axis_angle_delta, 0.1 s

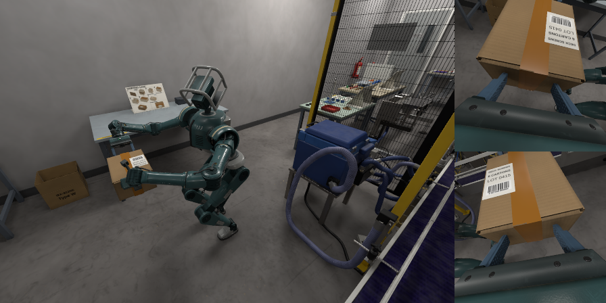R 529 -147 894, 1 75 -66, 100 -1 0, 90. L 530 151 893, 0 -75 -66, -100 1 0, 90. Base. Camera 555 1003 1503, -48 -71 -51, -83 56 0

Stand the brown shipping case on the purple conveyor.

right position: -0.2 1.0 0.4; rotation: 0.93 -0.20 0.32 1.6; gripper: 9.0
left position: -0.1 -1.0 0.4; rotation: -0.96 -0.21 0.21 1.4; gripper: 9.0
base: 0.0 0.2 0.4
